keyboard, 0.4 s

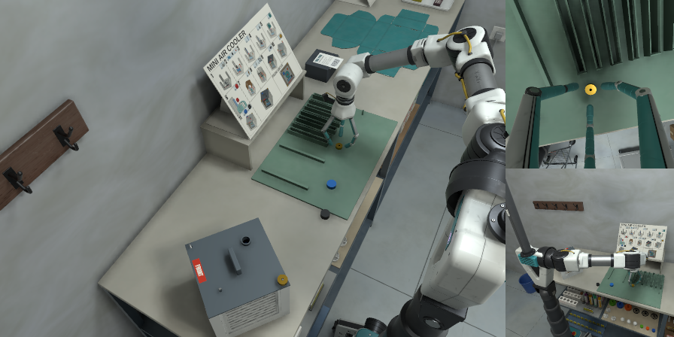R 245 1167 1060, 0 100 0, 97 0 25, 51, tips 0 -32 200, 28 16 199, -28 16 200. Base. Camera 1217, -5 78 63, 100 7 0

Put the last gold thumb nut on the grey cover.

> f1 s1 x1
